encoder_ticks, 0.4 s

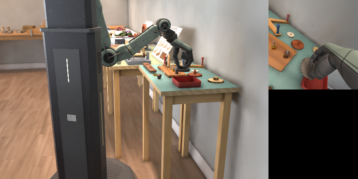R joints 67 8 117 0 -88 0, 301 -466 898, 0 1 -100, 39 -92 0, 19, tips 20 37 148, 31 75 149, 8 75 150, -14 52 67. Torso joints 650. Base. Camera -1243 -601 1216, 92 25 -29, 26 -97 -1
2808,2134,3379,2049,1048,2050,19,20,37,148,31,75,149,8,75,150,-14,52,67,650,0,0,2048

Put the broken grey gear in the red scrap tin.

2918,2127,3351,2117,1079,1947,4,21,54,143,30,68,148,8,67,147,-14,52,67,650,0,0,2048
